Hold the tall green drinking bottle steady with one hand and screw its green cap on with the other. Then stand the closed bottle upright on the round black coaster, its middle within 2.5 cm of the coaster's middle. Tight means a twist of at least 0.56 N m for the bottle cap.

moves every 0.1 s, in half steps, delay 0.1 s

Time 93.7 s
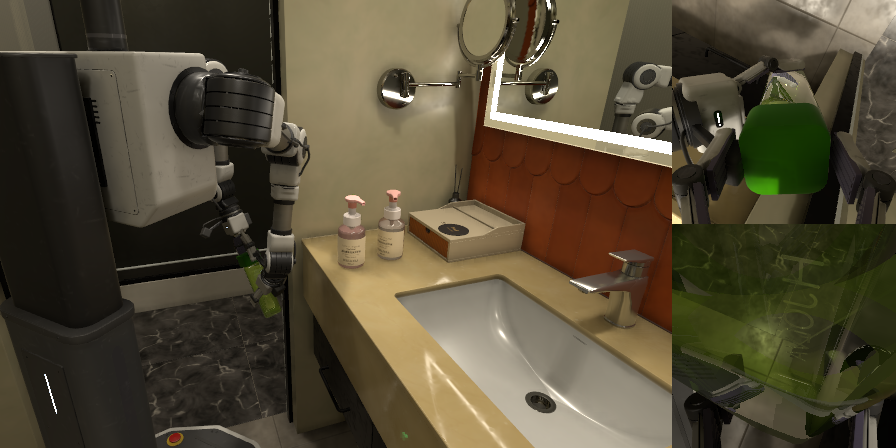C521 R445669535470581550571484569062e469547510 L435637539537591482444537574073e414509541

R500492497 L473442509
R503476494501500501500 L460418512500504500500
R512444489503502503500 L446408512501510499500
R520412484504506504500 L439408510503514497500
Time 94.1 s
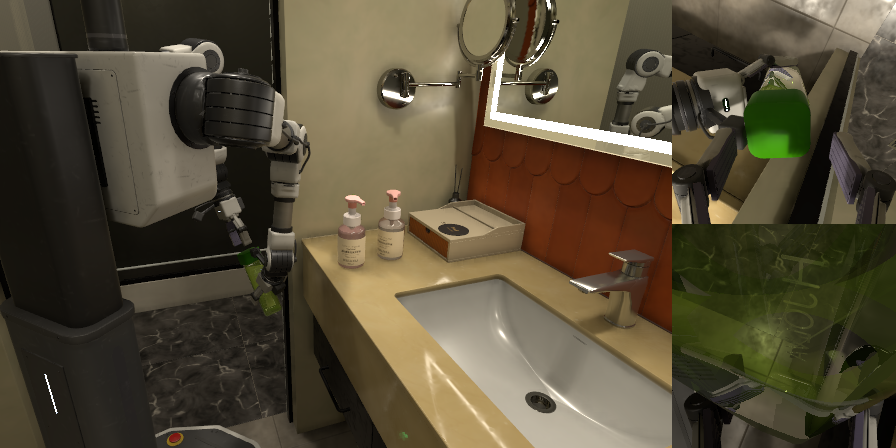C521 R447664534469580551572484568062e469542512 L427621542536591482447537576073e408493542

R523394481505508506500 L443428506503516497500
R525384483507508507500 L455448504503514497500
R529382484507508507500 L466466501501510499500
R532382487507508507500 L476476500501508499500
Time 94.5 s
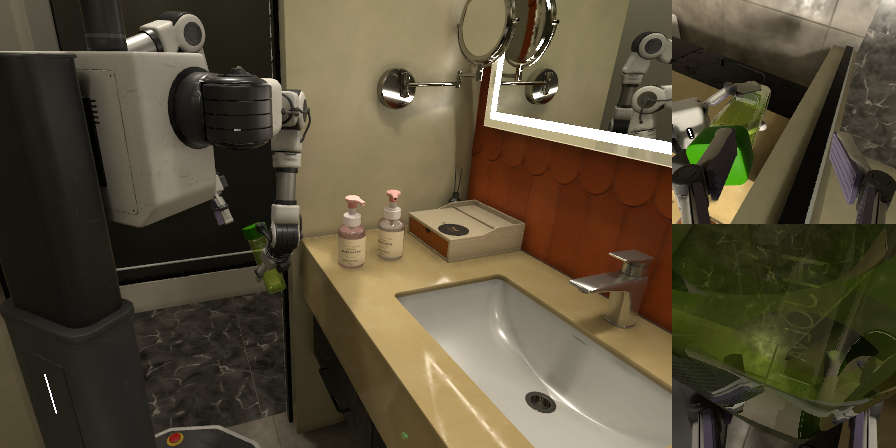C521 R452643531469577555576485563062e469526515 L417609543537591480455536582072e400482545

R536382489507510507500 L483484499
R537380490508512506500 L487490498500502500500
R541382495508514506500 L492494500
R547384498510516505500 L494498500
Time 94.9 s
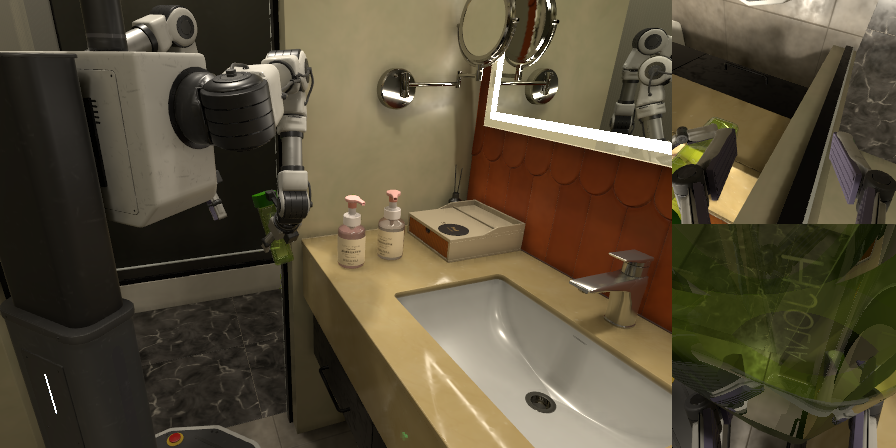C521 R461614528472573563582485555062e471499513 L414606544537591479458536583072e393479547

R552386501510520505500 L499500499501500501500
R556388505511522506500 L500502497
R562392511511524506500 L501504499
R566392515511526506500 L501506499500498500500
